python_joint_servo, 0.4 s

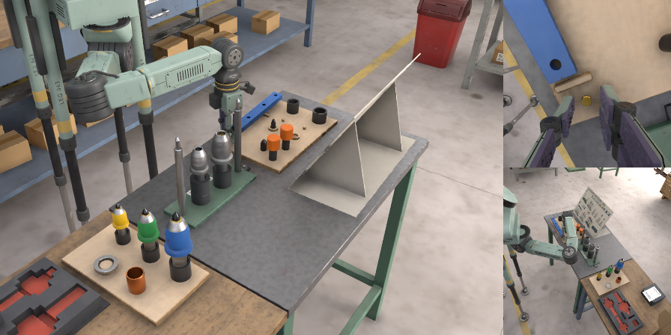R joints 36 98 -80 127 -78 94 6, 558 176 840, 0 0 -100, 100 -8 0, 29. Torso joints 583. Base. Camera 1595 -533 1633, -64 49 -59, 60 80 2
arm.servo_j([0.637, 1.706, -1.391, 2.215, -1.356, 1.632, 0.106])
arm.gripper.move(0.029)
torso.move(0.583)
base.move(0.000, 0.000, 0.000)

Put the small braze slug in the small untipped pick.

arm.servo_j([0.638, 1.698, -1.409, 2.222, -1.374, 1.622, 0.108])
arm.gripper.move(0.000)
